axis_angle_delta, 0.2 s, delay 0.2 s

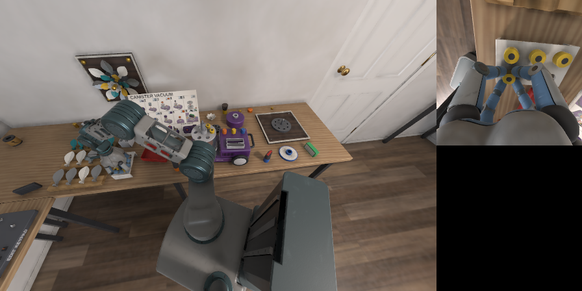R 600 -93 61, 0 0 -100, -17 -99 0, 23, tips 0 -20 157, 20 0 158, 0 21 158, -22 0 158. Base. Head -69 52. Camera -33 93 778, 22 -57 -79, -93 -36 0

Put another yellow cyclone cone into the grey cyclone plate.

position: 0.0 -0.1 1.6; gripper: 0.7; thumb: 0.0 0.9 -0.4; index: -1.6 0.0 -0.9; middle: 0.0 -1.5 -0.8; ring: 1.6 0.0 -0.8
base: 0.0 0.0 0.0
